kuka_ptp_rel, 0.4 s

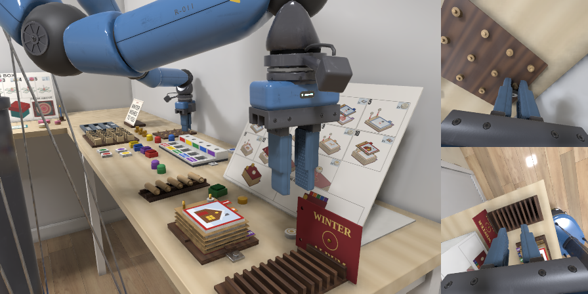R joints 7 38 67 0 -104 -128, 652 -286 170, 2 -1 -100, -85 -52 -1, 24. L joints 74 28 58 0 -86 -93, 222 711 21, 0 0 -100, 32 95 0, 14. Torso joints 794. Base. Camera 632 -674 317, -18 95 -26, 98 18 -2

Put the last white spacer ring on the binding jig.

R: PTP_REL {A1 0.01, A2 -0.06, A3 0.15, A4 0.00, A5 -0.07, A6 -0.01}
L: PTP_REL {A1 -0.47, A2 -0.06, A3 0.10, A4 0.00, A5 -0.04, A6 0.45}
L: GRIP(12.1)
